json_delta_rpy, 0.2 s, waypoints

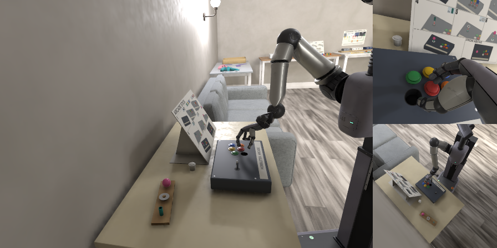R 465 -134 90, 34 37 -87, 67 -74 -5, 37, tips 13 14 105, 20 64 105, 6 65 105, -8 34 55. Base. Camera 716 707 553, 0 -93 -37, -100 4 -9

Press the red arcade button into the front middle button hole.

{"arm": {"position": {"x": -3.2, "y": 5.7, "z": -9.6}, "rotation": {"roll": 0.6, "pitch": 0.2, "yaw": 0.2}, "thumb": {"thumb_x": 0.1, "thumb_y": 0.1, "thumb_z": 0.0}, "index": {"index_x": -0.1, "index_y": -0.1, "index_z": 0.0}, "middle": {"middle_x": 0.0, "middle_y": -0.9, "middle_z": 0.0}, "ring": {"ring_x": 0.0, "ring_y": 0.4, "ring_z": -0.3}}, "base": {"forward": -0.1, "left": -0.1, "turn_left": 0.0}}
